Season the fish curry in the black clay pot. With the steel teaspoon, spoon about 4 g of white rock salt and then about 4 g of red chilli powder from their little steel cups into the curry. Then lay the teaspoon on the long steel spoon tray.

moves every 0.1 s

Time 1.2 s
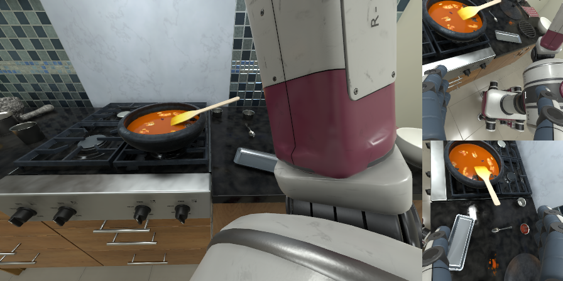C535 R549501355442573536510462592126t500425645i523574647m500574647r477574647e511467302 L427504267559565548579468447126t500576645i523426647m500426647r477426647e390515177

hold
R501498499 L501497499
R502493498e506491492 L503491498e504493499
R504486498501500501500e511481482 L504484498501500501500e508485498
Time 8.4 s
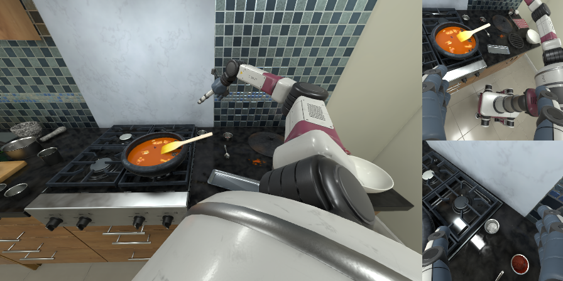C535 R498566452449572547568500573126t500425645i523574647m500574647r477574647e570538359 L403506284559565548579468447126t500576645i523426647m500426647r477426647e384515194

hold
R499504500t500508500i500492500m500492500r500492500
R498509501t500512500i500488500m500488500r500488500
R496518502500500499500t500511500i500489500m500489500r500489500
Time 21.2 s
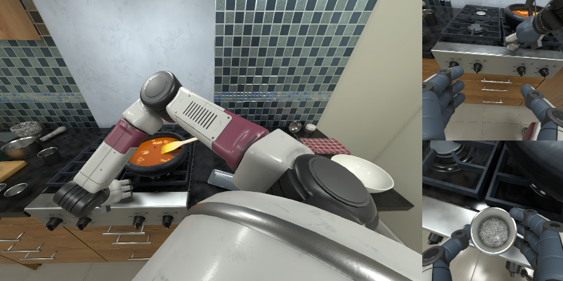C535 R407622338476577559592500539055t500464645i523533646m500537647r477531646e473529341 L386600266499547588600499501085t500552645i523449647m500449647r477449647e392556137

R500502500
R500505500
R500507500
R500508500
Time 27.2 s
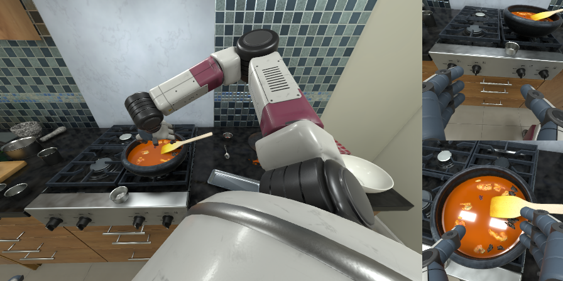C535 R447580373479577560594500533082t500449645i523549646m500549647r477549647e529508360 L387600270499546589600499501085t500552645i523449647m500449647r477449647e391558139

R515492528500501500500e526509504 L510506527501500500500
R515491529e525509503 L511506532
R515492529501501500500e523509502 L512507534501499500500
R516493528e522508501 L512507534
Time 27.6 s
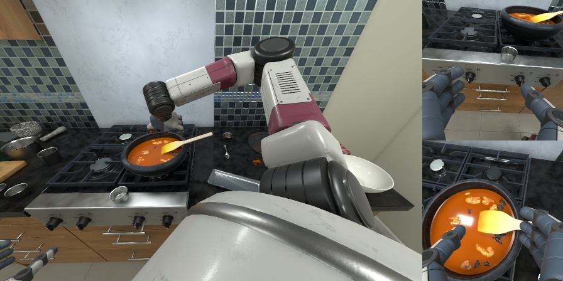C535 R454577385480577561595500532082t500449645i523549646m500549647r477549647e540512361 L392603283499545589600499501085t500552645i523449647m500449647r477449647e387567151

R516494526500501500500e521509501 L512507534501500500500
R516494526500501500500e519508500 L513507534502500501500
R520496531e522512500 L513507534
R527498538501502500500e528518500 L512507534501500500500
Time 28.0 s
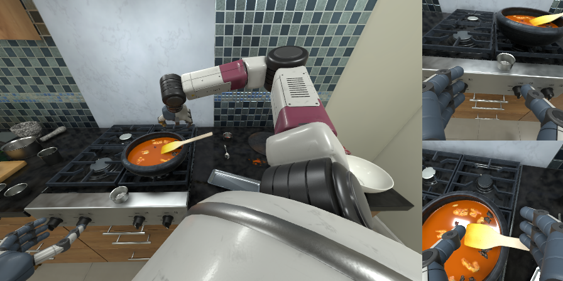C535 R462575398480577561595500531082t500449645i523549646m500549647r477549647e550516361 L397606298499543590600500501085t500552645i523449647m500449647r477449647e386577165

R534502542e530525500 L513507534501500500500
R537507540500502500500 L513507534
R538514535500502500500 L512507534502500500500
R539520531 L512507534e509519533
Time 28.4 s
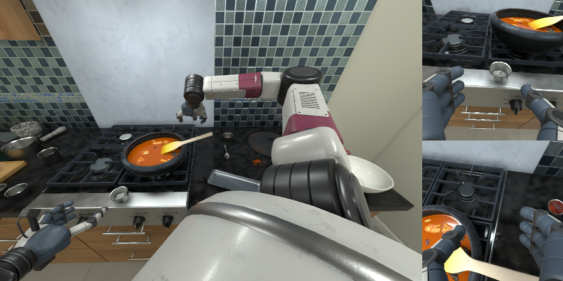C535 R477579414482577561596500528082t500449645i523549646m500549647r477549647e564528360 L402609313499542591600499501085t500552645i523449647m500449647r477449647e387584180

R540523528501502499500 L512507532e510518532
R542526526 L512506530501499500500e509514529
R541527525500502500500 L509505523e508509523
R541528525500502500500 L506503515e506506515
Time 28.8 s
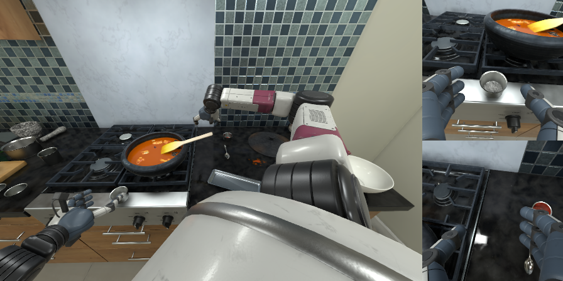C535 R495590425483577562597500526082t500449645i523549646m500549647r477549647e576543357 L406612324499541591600499502085t500552645i523449647m500449647r477449647e391590192

R541528525501502500500 L503501508
R542528524501502500500 L501501503
R542527525500502500500
R542527525500502500500
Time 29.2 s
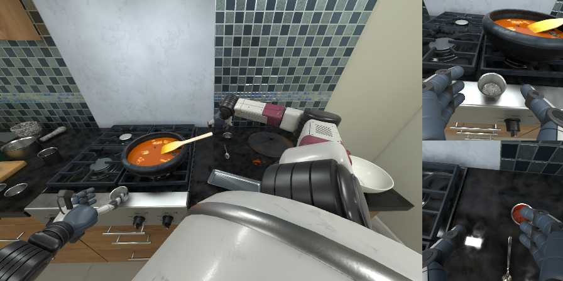C535 R513602436485577562597500524082t500449645i523549646m500549647r477549647e583556351 L407612326499541591600499502085t500552645i523449647m500449647r477449647e392590195

R540526524
R537524523501502500500
R530520518
R520513512
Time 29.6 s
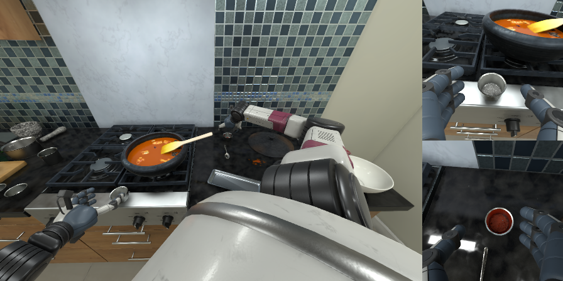C535 R527612445486577563598500522082t500449645i523549646m500549647r477549647e586561348 L407612326499541591600499502085t500552645i523449647m500449647r477449647e392590195

R511507506
R504503502
R501501501
hold
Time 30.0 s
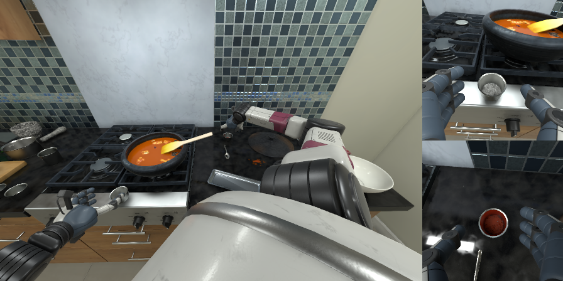C535 R529613446486577563598500522082t500449645i523549646m500549647r477549647e587561348 L407612326499541591600499502085t500552645i523449647m500449647r477449647e392590195

hold
R499503501 L500502503
R499507504 L500505506
R498513508 L500509511
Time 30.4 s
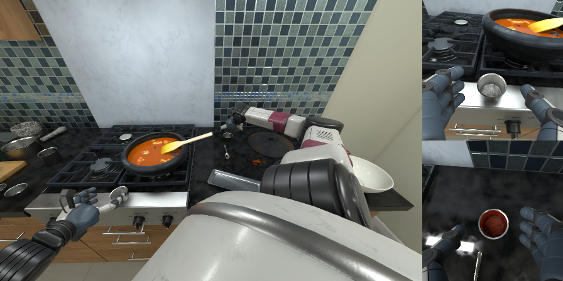C535 R529615448486576563598500522082t500449645i523549646m500549647r477549647e586560348 L407613328499541591600499502085t500552645i523449647m500449647r477449647e392591196

R497518511 L499512515
R497521510 L500514517
R499520507 L500516516
R500518504 L501516512
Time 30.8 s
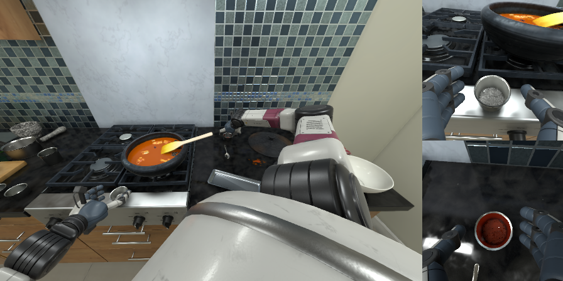C535 R528623451486576563598500522082t500449645i523549646m500549647r477549647e580552353 L407619335499541591600499502085t500552645i523449647m500449647r477449647e394592202

R501516501 L500514508
R501514500 L499513506
R500513499 L500511505
R499509500 L501508503
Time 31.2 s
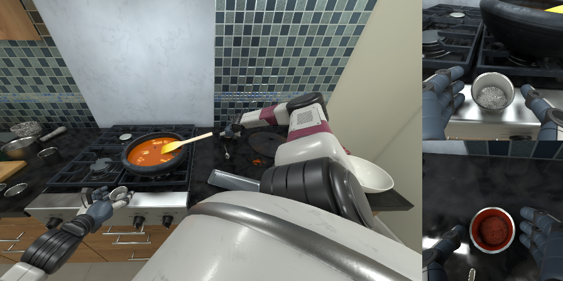C535 R528629451486576563598500522082t500449645i523549646m500549647r477549647e575545357 L407625337499541591600499502085t500552645i523449647m500449647r477449647e397594205

R499505500 L500505501
R500502500
hold
L500500501
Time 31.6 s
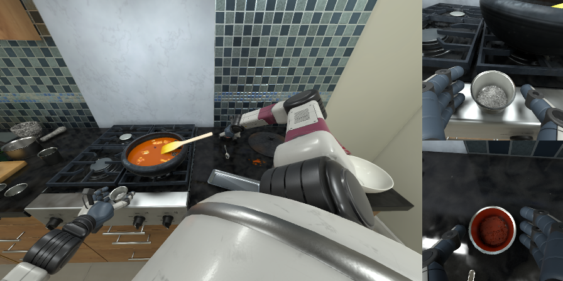C535 R528630452486576563598500522082t500449645i523549646m500549647r477549646e573544358 L407625337499541591600499502085t500552645i523449647m500449647r477449647e397594206

hold
Rt500503500i500495500m500496500r500495500 Lt500495500i500504500m500504500r500504500
Rt500511500i500488500m500489500r500488500 L500500500t500487500i500512500m500512500r500512500
Ri500488500m500489500r500488500 Li500512500m500512500r500512500
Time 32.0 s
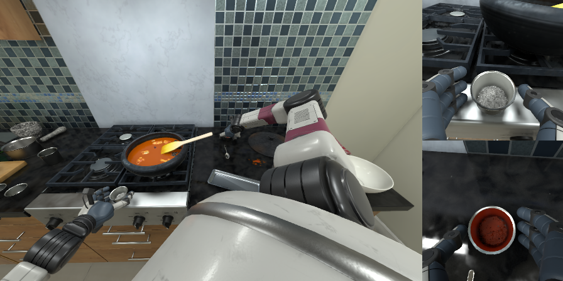C535 R528630452486576563598499522071t500455645i523542646m500543647r477545646e573544358 L407625337499541591600499502072t500546646i523456647m500456647r477456647e397594206

Rt500509500i500489500m500488500r500488500 Li500512500m500512500r500512500
Rt500506500i500495500m500495500r500490500 Li500505500m500505500r500505500
Ri500496500m500495500r500495500 Lt500496499i500505500m500505500r500505500
Rt500499500m500500499r500495500 Lt500498499i500502500m500502500r500502500
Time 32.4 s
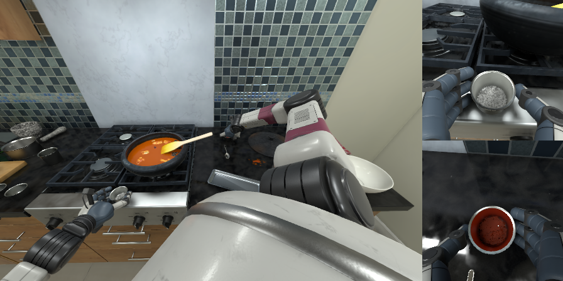C535 R528630452487576563598499522059t500460645i523535646m500536647r477539646e573544358 L407625337499541591600499502060t500540645i523464647m500463647r477464647e397594206

Rr500495500 Lt500488498i500506499m500507499r500506499
Ri500500501 Lt500480496i500510498m500512498r500510498
Lt500478495i500511498m500514498r500511498
Rr500495500 Lt500478495i500510498m500518497r500513498
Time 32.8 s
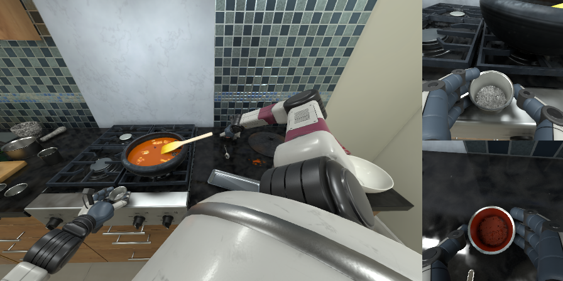C535 R528630452487576563598499522060t500459645i523535647m500537646r477539647e573544358 L407626337499541591600499502057t500536644i523474645m500462647r477467646e397594206

Ri500500499 Lt500482496i500505499m500517497r500512498
Rr500499500 Lt500486497i500500501m500514498r500510498
Rt500509499i500494499m500496500r500496500 Lt500489498i500497501m500513498r500508499
Rt500519497i500490498m500491499r500491499 Lt500491499i500496501m500511499r500507499
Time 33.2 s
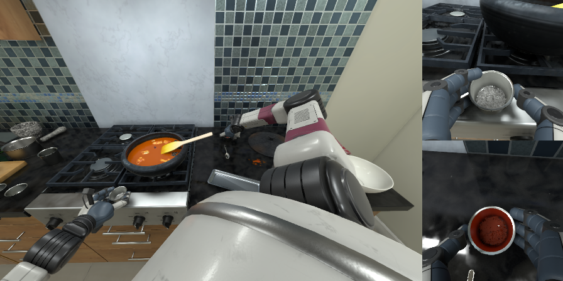C535 R528630452487576563598499522058t500461645i523533646m500536646r477538647e573544358 L407625337499541591600499502057t500537644i523476645m500462647r477467646e397594206

Rt500525494i500486497m500487498r500486498 Lt500492500
Rm500487498 Lt500493500i500497501r500506500
Rt500521495i500484497m500484498r500492499 Lt500492499m500512498
Rt500517496i500486497m500487498r500498500
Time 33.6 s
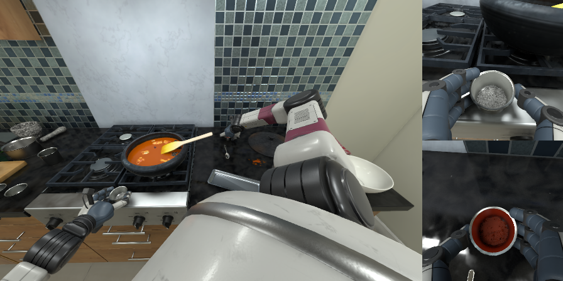C535 R528630451486577563598499522055t500464644i523533646m500536646r477530645e573544358 L407625337499541591600499502057t500538645i523473646m500463647r477468647e397594206

Rt500515498i500488499m500488499r500500501 Lt500490499m500511499r500505499
Rt500513498i500489499m500489499r500501501
Rt500511498i500488498m500488498
Rt500511498m500489498r500501500
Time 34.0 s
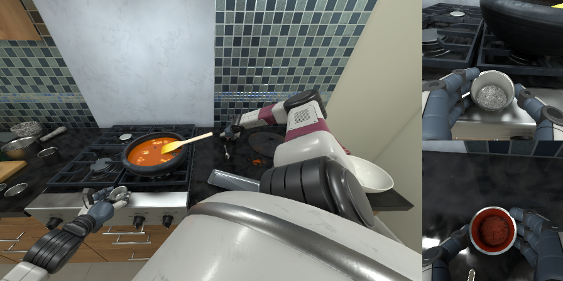C535 R528630451486577563598500522056t500463645i523533647m500536646r477531646e573544358 L407625337499541591600499502057t500538645i523472646m500463647r477468647e397594206

Rt500510499i500489498r500502501
Rm500490499
R500501500
Ri500491498m500491499
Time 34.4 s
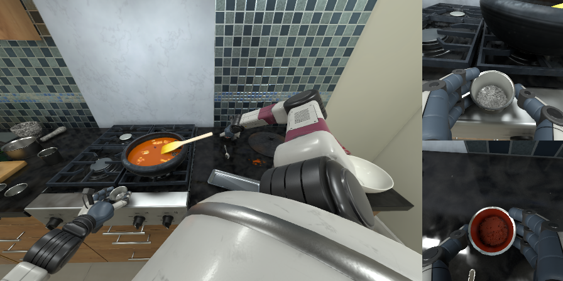C535 R528630451486577563598500522056t500462645i523532647m500535646r477531646e573544358 L407625337499541591600499502057t500538645i523472646m500463647r477468647e397594206

Rt500512498
hold
R501498501 L500497500
R501493501 L500492499
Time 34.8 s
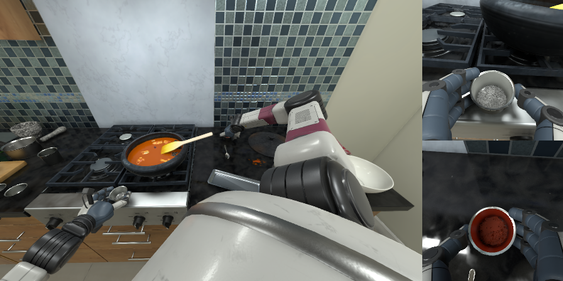C535 R528629451486577563598500522056t500462645i523532647m500535646r477532647e574544358 L407625337499541591600499502057t500538645i523472646m500463647r477468647e397594205

R500485501i500492499m500492499r500497499 L500485497e497497496
R499479499500500500500 L500479496
R500476499 L500476495
R500477500 L500476496
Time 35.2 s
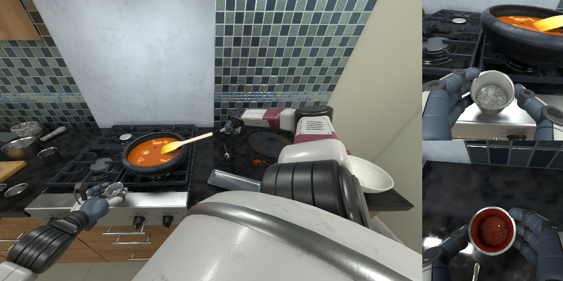C535 R528621451486577563598500522056t500462645i523532647m500536647r477530646e580553353 L407616335499541591600500502057t500538645i523472646m500463647r477468647e395592204

R501482501 L500483497
R500489500 L500489498
R500495500
Rt500511498
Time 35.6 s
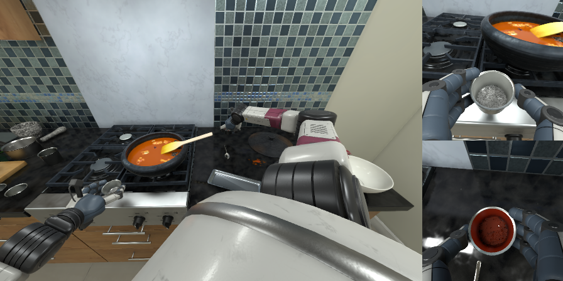C535 R528616451486577563598500522056t500462645i523532647m500536647r477530646e582556352 L407612335499541591600499502057t500538645i523472646m500463647r477468647e393589203

hold
hold
R497495496 L499496499501499500500
R493487491 L498492497501496500500
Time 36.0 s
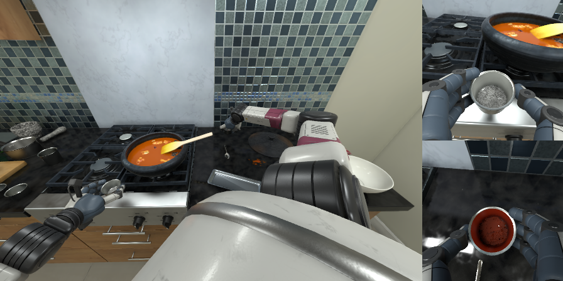C535 R527615450486577563598500522056t500462645i523532647m500536647r477530646e582556351 L407611334497540592600500503057t500538645i523472646m500463647r477468647e393589203

R487476483 L496485494500492500500
R483467477500499500500 L494479492500489500500e505509498
R484467477 L492473490500487500500e505509500
R487472481 L491471489500485500500e505507503
